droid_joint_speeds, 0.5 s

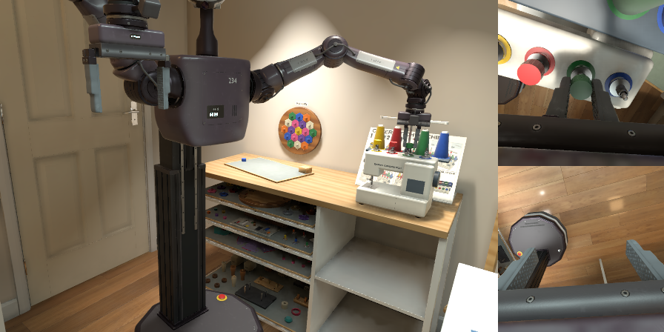R joints -2 143 5 96 -84 53 103, 399 -433 1201, 0 0 -100, 0 -100 0, 110. L joints -47 136 -4 54 -50 58 28, 491 634 1020, 0 0 -100, 93 37 0, 25. Torso joints 717. Base. Camera 959 -711 1251, -68 69 -25, 71 71 3

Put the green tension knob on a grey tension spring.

[0.00, 0.00, 0.00, 0.00, 0.00, 0.00, 0.00, 0.00, 0.08, 0.15, -0.42, 0.18, 0.73, 0.13, -1.33, 0.79, 0.000, 0.000, 0.000, 0.000]
